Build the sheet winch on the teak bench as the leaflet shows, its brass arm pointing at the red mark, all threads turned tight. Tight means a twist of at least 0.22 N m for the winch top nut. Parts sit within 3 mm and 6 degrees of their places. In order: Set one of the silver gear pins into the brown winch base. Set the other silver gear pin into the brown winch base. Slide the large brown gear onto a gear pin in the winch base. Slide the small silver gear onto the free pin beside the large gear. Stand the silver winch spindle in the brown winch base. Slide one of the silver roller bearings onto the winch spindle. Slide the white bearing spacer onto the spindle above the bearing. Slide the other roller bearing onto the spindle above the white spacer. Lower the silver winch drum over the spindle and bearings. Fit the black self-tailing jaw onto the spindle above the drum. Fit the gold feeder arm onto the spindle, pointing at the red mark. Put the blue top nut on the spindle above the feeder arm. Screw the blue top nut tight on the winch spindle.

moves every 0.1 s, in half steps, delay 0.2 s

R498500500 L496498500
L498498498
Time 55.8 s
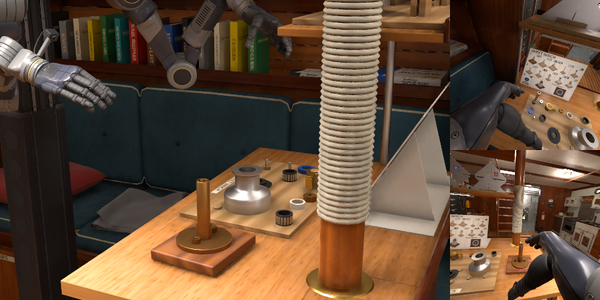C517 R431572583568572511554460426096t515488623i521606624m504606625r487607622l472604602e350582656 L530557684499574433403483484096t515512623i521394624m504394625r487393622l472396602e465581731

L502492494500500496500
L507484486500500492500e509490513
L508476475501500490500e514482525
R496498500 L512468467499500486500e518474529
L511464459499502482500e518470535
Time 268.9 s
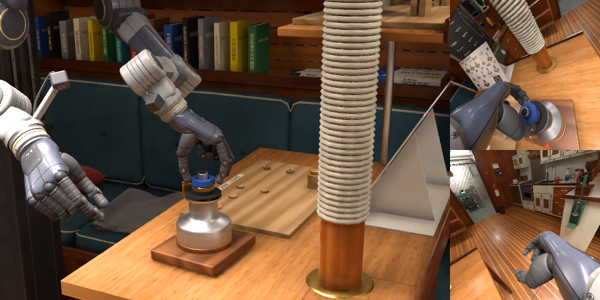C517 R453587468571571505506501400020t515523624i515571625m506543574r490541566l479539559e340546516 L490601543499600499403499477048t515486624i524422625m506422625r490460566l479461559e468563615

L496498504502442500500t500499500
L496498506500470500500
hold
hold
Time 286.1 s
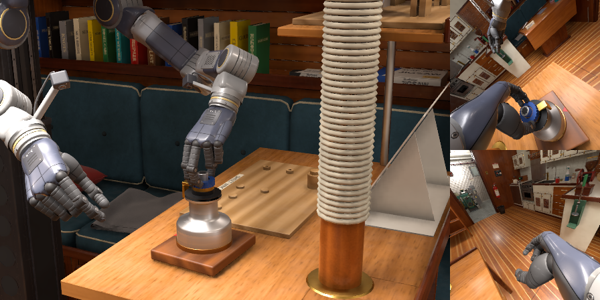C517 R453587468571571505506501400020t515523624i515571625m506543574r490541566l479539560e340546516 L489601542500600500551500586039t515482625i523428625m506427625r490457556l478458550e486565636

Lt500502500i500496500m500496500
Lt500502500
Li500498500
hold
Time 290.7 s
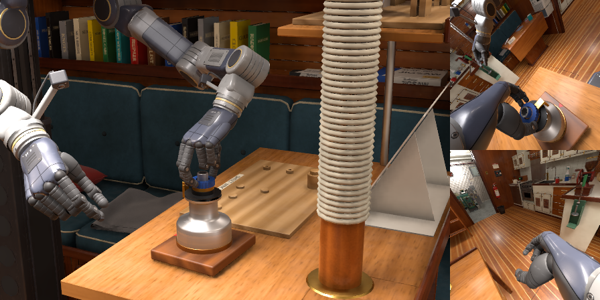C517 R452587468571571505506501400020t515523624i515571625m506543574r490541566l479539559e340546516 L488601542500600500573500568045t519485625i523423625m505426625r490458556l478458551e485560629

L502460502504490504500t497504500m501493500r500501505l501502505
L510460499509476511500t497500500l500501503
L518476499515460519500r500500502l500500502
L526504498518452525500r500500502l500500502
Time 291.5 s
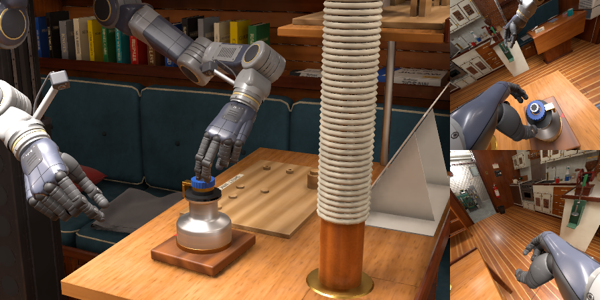C517 R453587468571571505506501400020t515523624i515571625m506543574r490541566l479539559e340546516 L495599541472595509531500595058t515490625i524417625m506417625r490459563l479461558e486557629

L558466524504452528500r500500502
L552454525499462522500
L541456521499470518500
L529464516499478514500
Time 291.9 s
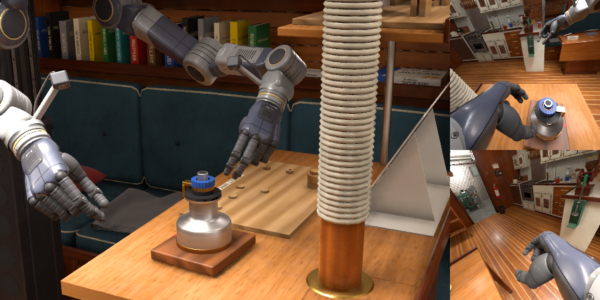C517 R453587468571571505506501400020t515523624i515571625m506543574r490541566l479539559e340546516 L507593545451587498497500600058t515490625i524417625m506417625r490459566l478461560e489558635

L519474513499486510500
L513484509498490506500
L506490508498492504500
hold
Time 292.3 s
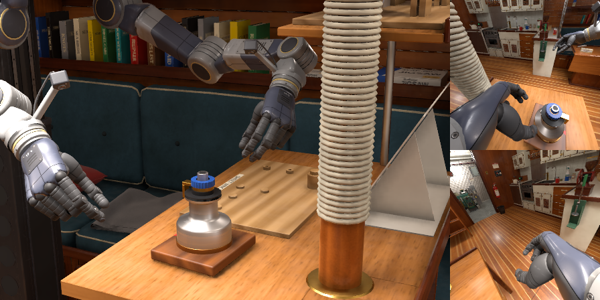C517 R453587468571571505506501400020t515523624i515571625m506543574r490541566l479539559e340546516 L512587547444582491484500599058t515490625i524417625m506417625r490459566l478461560e491558638

L500498504500498500500
hold
hold
hold
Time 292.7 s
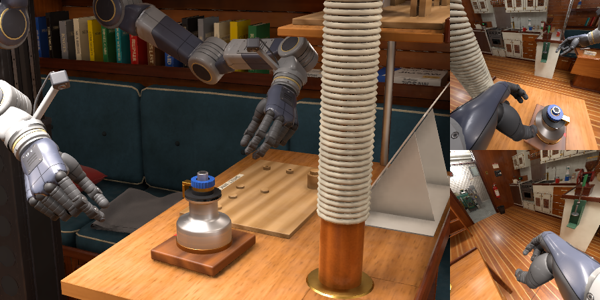C517 R453587468571571505506501400020t515523624i515571625m506543574r490541566l479539559e340546516 L512587547444582489481500598058t515490625i524417625m506417625r490459566l478461560e491558639

hold
hold
hold
hold
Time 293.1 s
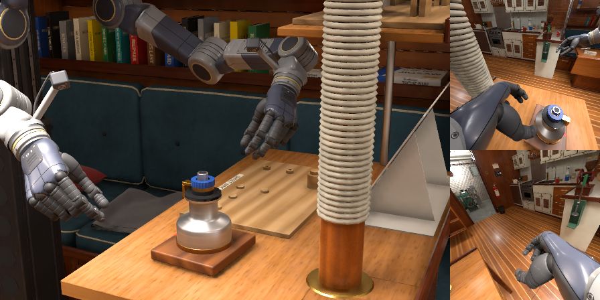C517 R453587468571571505506501400020t515523624i515571625m506543574r490541566l479539559e340546516 L512587547444582489481500598058t515490625i524417625m506417625r490459566l478461560e491558639

hold
hold
hold
hold
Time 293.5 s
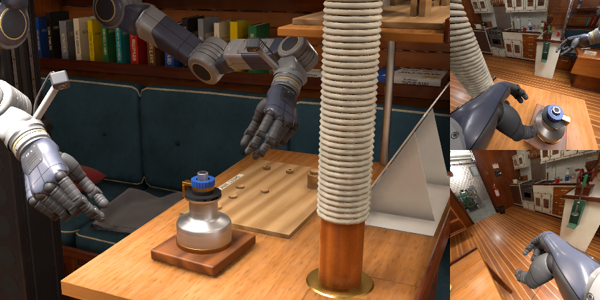C517 R453587468571571505506501400020t515523624i515571625m506543574r490541566l479539559e340546516 L512587547444582489481500598058t515490625i524417625m506417625r490459566l478461560e491558639

done
